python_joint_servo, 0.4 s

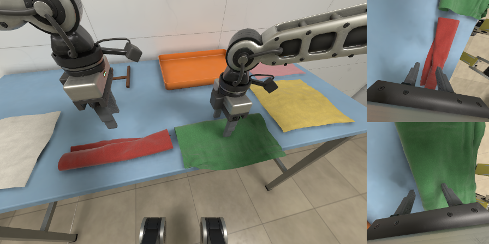R joints 112 33 -115 112 -76 72 -31, 395 -115 24, -1 0 -100, -98 -22 1, 66. L joints 124 48 -112 122 -68 82 -9, 352 169 100, -1 0 -100, -98 -22 1, 41. Torso joints 253. Base. Head 0 49. Camera 118 0 344, 66 0 -75, 0 -100 0
right.servo_j([1.962, 0.580, -2.014, 1.946, -1.333, 1.260, -0.534])
right.gripper.move(0.066)
left.servo_j([2.163, 0.831, -1.947, 2.132, -1.193, 1.440, -0.152])
left.gripper.move(0.041)
torso.move(0.253)
base.move(0.000, 0.000, 0.000)
head.move(0.000, 0.849)

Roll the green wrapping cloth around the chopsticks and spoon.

right.servo_j([1.947, 0.574, -2.033, 1.945, -1.354, 1.235, -0.529])
head.move(-0.001, 0.850)
